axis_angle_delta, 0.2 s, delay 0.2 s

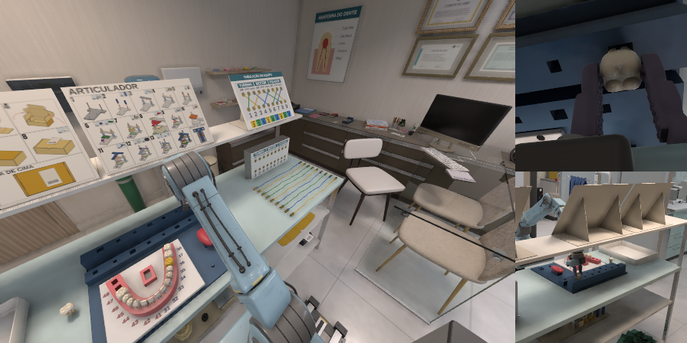R 711 -31 93, 25 0 -97, -1 -100 0, 28. Base. Camera 6 124 697, 61 -57 -56, -68 -73 0

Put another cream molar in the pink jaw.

position: -2.8 5.3 2.2; rotation: 0.12 -0.21 -0.97 12.9; gripper: 0.0
base: 0.0 0.0 0.0
